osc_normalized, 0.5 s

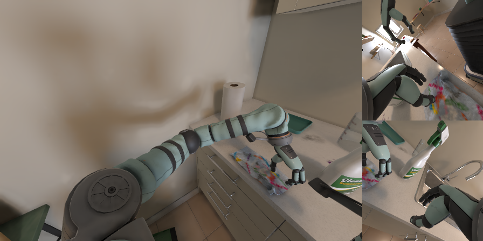R 402 -91 1033, 0 0 -100, 89 -46 0, 37, tips 13 14 104, 18 64 105, 4 64 105. L 507 46 959, 0 0 -100, 30 95 0, 36, tips 13 -15 105, 18 -64 105, 4 -63 105. Base. Head 48 28. Camera 132 68 1372, 51 66 -55, 74 -67 -11

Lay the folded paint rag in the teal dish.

[0.000, 0.000, 0.000, 0.000, 0.000, 0.000, 0.09, 0.000, 0.000, 0.000, 0.000, 0.000, 0.000, 0.000, 0.000, 0.000, 0.000, 0.004, -0.214, 0.000, 0.000, 0.000, 0.09, 0.000, 0.000, 0.000, 0.000, 0.000, 0.000, 0.000, 0.000, 0.000, 0.000, 0.000, 0.000, 0.000, 0.000]
